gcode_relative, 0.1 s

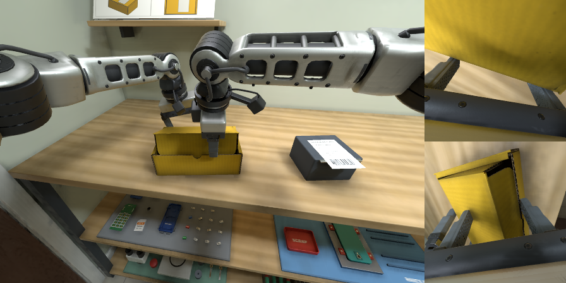R 492 -3 902, 35 -1 -94, -94 1 -35, 78. L 621 72 856, 17 -22 -96, 1 97 -22, 108. Base. Head 0 34. Camera 129 0 1138, 83 0 -56, 0 -100 0

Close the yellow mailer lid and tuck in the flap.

T1 G91 G1 X-2.6 Y0.7 Z-0.8 A0.2 B3.7 C-0.2 S85.2
